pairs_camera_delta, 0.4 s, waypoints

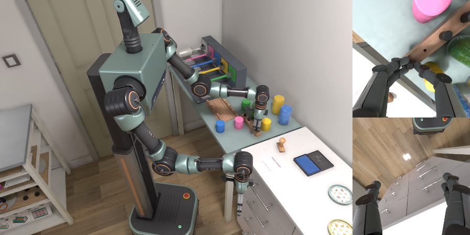R 279 348 1144, 10 74 66, 21 -67 71, 126, tips 0 -75 146, 12 74 147, -12 74 147. L 466 52 1495, 10 74 66, 43 -63 64, 9, tips 0 14 146, 12 -12 147, -12 -13 147. Base. Camera 1976, -10 -74 -66

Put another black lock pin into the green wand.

R: position x=+0 y=+0 z=+0 rotation rx=+0.0 ry=+0.0 rz=+0.0 thumb thumb_x=+0 thumb_y=+0 thumb_z=+0 index index_x=+0 index_y=+0 index_z=+0 middle middle_x=+0 middle_y=+0 middle_z=+0 | L: position x=+0 y=-3 z=-4 grip=-9 thumb thumb_x=+0 thumb_y=-9 thumb_z=-4 index index_x=+0 index_y=+6 index_z=-3 middle middle_x=+0 middle_y=+6 middle_z=-3 | base forward=+0 left=+0 turn_left=+0.0
